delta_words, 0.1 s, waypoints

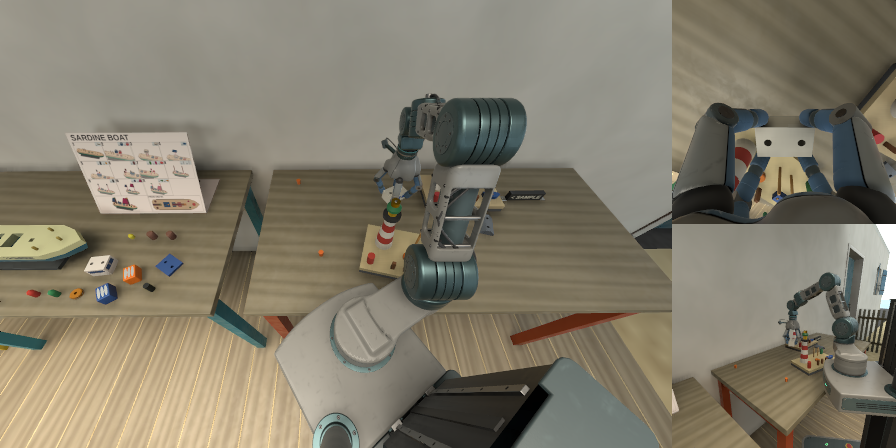R 204 607 573, -1 100 0, 97 1 -26, 63, tips 0 -41 157, 41 0 157, 0 41 157, -41 0 158. Base. Head -35 54. Camera 754, 0 81 58, 100 0 0

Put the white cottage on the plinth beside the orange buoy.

R right 48 up 9 near 37 cw 14 close 15t500510498i485500496m500485496r516500495 B500500500 E501500
